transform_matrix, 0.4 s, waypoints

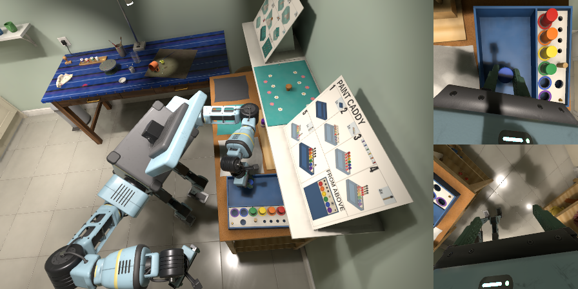R 469 -334 234, 0 0 -100, 0 -100 0, 110. L 519 116 108, 41 14 -90, 26 -97 -3, 29. Base. Camera 672 -261 1127, -35 41 -84, 87 48 -12
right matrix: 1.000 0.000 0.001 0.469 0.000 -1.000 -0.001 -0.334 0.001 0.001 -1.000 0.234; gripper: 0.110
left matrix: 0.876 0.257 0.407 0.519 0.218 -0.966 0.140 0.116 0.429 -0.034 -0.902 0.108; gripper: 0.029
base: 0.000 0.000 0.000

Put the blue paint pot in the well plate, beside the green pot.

right matrix: 1.000 0.000 0.001 0.469 0.000 -1.000 0.000 -0.334 0.001 0.000 -1.000 0.233
left matrix: 0.888 0.192 0.419 0.533 0.158 -0.981 0.113 0.007 0.432 -0.034 -0.901 0.105; gripper: 0.022
